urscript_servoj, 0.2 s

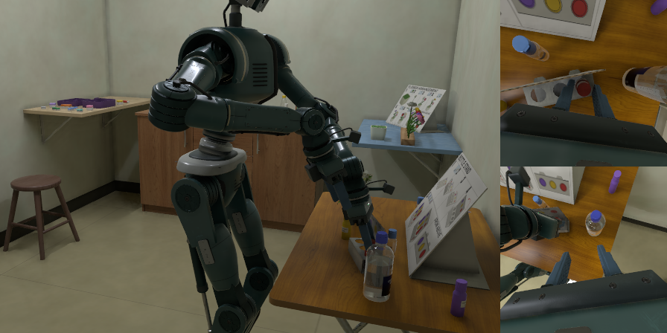R joints 27 76 -44 124 -116 58 14, 412 -289 236, 38 23 -90, 52 -85 0, 50. L joints 53 -17 -89 46 -143 67 71, 479 -143 78, 34 -2 -94, -5 -100 0, 33. Torso joints 471. Base. Camera 542 -1323 576, -32 91 -25, 94 33 2
servoj([0.4684, 1.3246, -0.7716, 2.1573, -2.0235, 1.0077, 0.2406]) # right
rq_move(139) # right
servoj([0.9330, -0.2979, -1.5567, 0.8009, -2.4994, 1.1717, 1.2392]) # left
rq_move(177) # left
set_torso([0.471])
set_base([0.000, 0.000, 0.0000])

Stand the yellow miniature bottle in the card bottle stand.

servoj([0.4688, 1.3171, -0.7734, 2.1590, -2.0322, 1.0127, 0.2470]) # right
servoj([0.9642, -0.2392, -1.5463, 0.9685, -2.4944, 1.2719, 1.2914]) # left
set_base([0.000, 0.000, -0.0001])
